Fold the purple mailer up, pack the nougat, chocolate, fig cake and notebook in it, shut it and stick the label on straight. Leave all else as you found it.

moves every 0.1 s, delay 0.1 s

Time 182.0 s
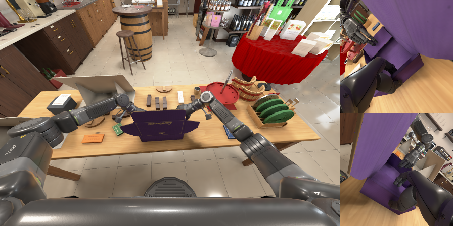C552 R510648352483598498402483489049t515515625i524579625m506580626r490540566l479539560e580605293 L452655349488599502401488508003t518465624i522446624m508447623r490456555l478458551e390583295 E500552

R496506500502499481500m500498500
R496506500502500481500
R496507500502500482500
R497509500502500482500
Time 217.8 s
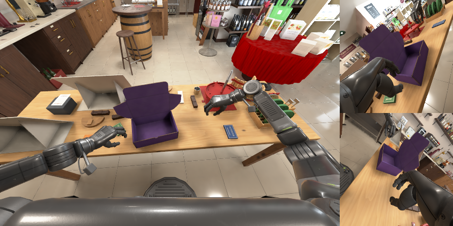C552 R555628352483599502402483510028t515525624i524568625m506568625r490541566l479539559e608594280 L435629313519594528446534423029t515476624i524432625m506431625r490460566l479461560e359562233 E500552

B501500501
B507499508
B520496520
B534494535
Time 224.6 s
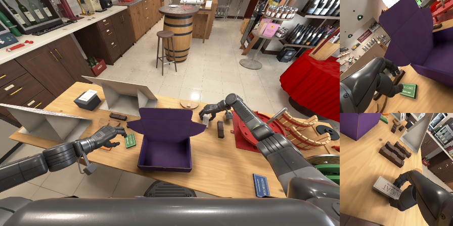C552 R559662367500600500404500528035t515521624i524571625m507571625r490540561l479540555e593601289 L435629313519594528446534423029t515476624i524432625m506431625r490460566l479461560e359562233 E500552

Rr500500497l500500498
R501499500
R501494500
R500486500m499494499r500501498l500501498
R500474500
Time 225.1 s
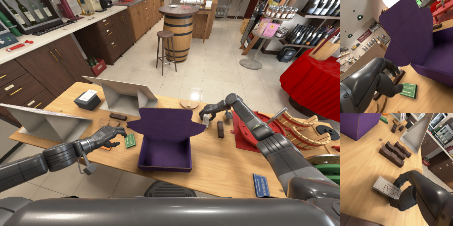C552 R559661367500600500404500528035t515521624i524571625m507571625r490540558l479540553e593600289 L435629313519594528446534423029t515476624i524432625m506431625r490460566l479461560e359562233 E500552

R500463500
R501452500i500494499r499501499l500501499e516484501
R500448500e516481502
R501451500
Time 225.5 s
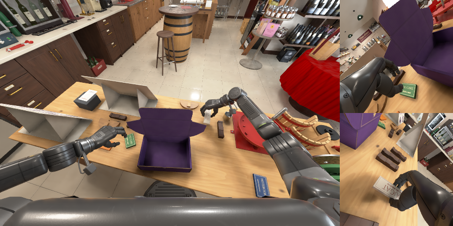C552 R559646367500600501404500528035t515521624i524571626m506571625r490542556l478542551e599595289 L435629313519594528446534423029t515476624i524432625m506431625r490460566l479461560e359562233 E500552

R500461499t500511498r500502499
R500477499
hold
hold
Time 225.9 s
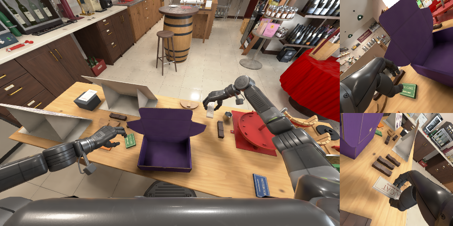C552 R559633367500600500404500528035t515521624i524571626m506571625r490543555l478542550e601591289 L435629313519594528446534423029t515476624i524432625m506431625r490460566l479461560e359562233 E500552

R501499500
hold
B497501499
B487503498
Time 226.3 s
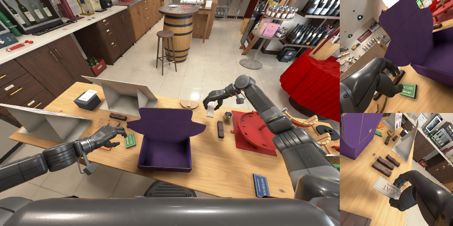C552 R559633367500600500404500528035t515521624i524571626m506571625r490543555l478542550e601591289 L435629313519594528446534423029t515476624i524432625m506431625r490460566l479461560e359562232 E500552

B474506496
B461509494
B451511492
B444513491
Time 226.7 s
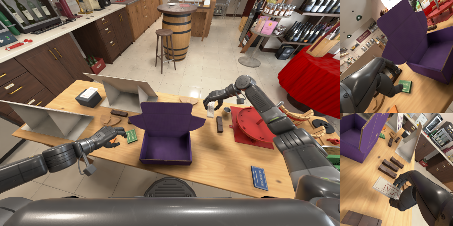C552 R559633365500600500404500528035t515521624i524571626m506571625r490543555l478542550e602591290 L435630311519594528446534423029t515476624i524432625m506431625r490460566l479461560e359562232 E500552

B443513490
R499500502 B446513491
B453511492
B461509494
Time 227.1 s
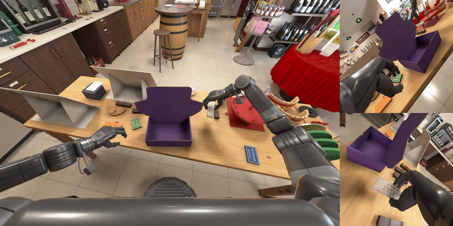C552 R559632368500600501404500528035t515521624i524571626m506571625r490543555l478542550e601591291 L435629313519594529446534423029t515476624i524432625m506431625r490460566l479461560e359562234 E500552

B474506495
B488503498
hold
hold
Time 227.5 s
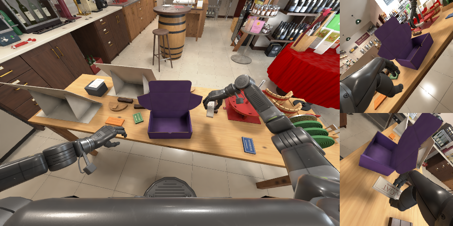C552 R559632368500600501404500528035t515521624i524571626m506571625r490543555l478542550e601591292 L435629314519594529447535423029t515476624i524432625m506431625r490460566l479461560e359562236 E500552

hold
hold
hold
hold
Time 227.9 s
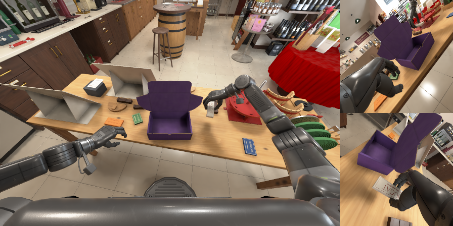C552 R559633367500600500404500528035t515521624i524571626m506571625r490543555l478542550e601591289 L435629313519594528446534423029t515476624i524432625m506431625r490460566l479461560e359562232 E500552

hold
hold
hold
R504498492500503500500
